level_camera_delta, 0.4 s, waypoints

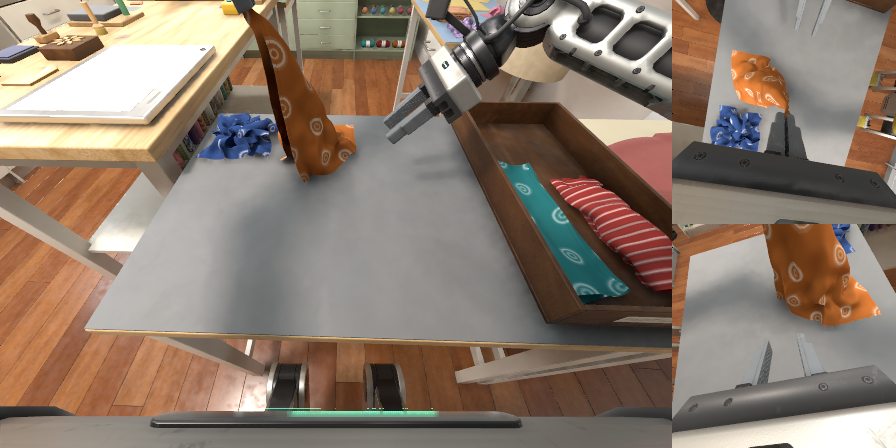R 99 227 381, -67 74 2, 2 0 100, 36. L -117 67 407, 32 95 -1, -2 0 -100, 2. Base. Head 0 53. Camera 351, 0 80 61, 100 0 0

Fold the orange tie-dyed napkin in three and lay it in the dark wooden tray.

R497496484500499515503 L502473488500500497504 B500500500
